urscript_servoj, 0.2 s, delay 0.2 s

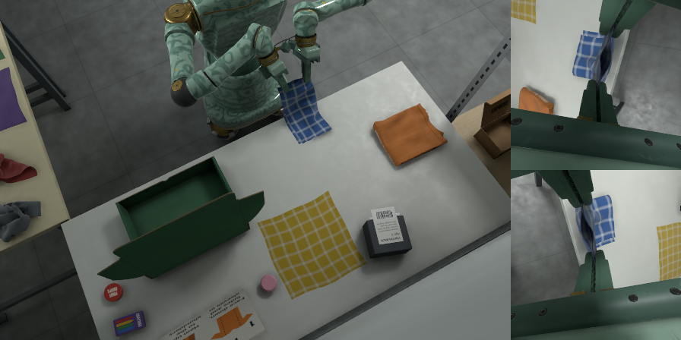R joints 113 24 -69 120 114 -120 39, 527 -29 958, 49 21 -85, 87 0 50, 2. L joints 132 32 -88 121 113 -96 28, 527 52 959, 48 -20 -86, -87 0 -49, 2. Torso joints 136. Base. Camera 1223 -428 2210, -35 13 -93, 45 89 -5
servoj([1.9732, 0.4270, -1.1996, 2.0857, 1.9928, -2.0986, 0.6767]) # right
rq_move(250) # right
servoj([2.2980, 0.5526, -1.5374, 2.1105, 1.9731, -1.6773, 0.4871]) # left
rq_move(250) # left
set_torso([0.136])
set_base([0.000, 0.000, 0.0000])

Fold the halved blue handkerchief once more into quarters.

servoj([1.9557, 0.4273, -1.2086, 2.0606, 2.0282, -2.0832, 0.6611]) # right
rq_move(255) # right
servoj([2.2723, 0.5502, -1.5437, 2.0842, 2.0165, -1.6670, 0.4608]) # left
rq_move(255) # left
